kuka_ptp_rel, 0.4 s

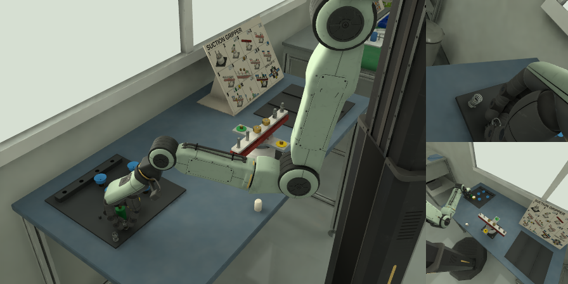R joints 13 0 102 4 -66 -6, 576 -83 31, 0 0 -100, 99 -13 0, 7, tips 20 44 148, 31 68 150, 8 70 149, -13 48 76. Torso joints 737. Base. Camera 411 812 916, -8 -82 -57, -100 10 -1

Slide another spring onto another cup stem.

PTP_REL {A1 0.01, A2 0.10, A3 1.05, A4 -0.03, A5 -1.15, A6 0.07}
GRIP(0.0)
SET_thumb({thumb_x -0.1, thumb_y -0.3, thumb_z 1.3})
SET_middle({middle_x 0.0, middle_y -0.9, middle_z -0.1})
SET_ring({ring_x 0.0, ring_y 0.6, ring_z -3.1})
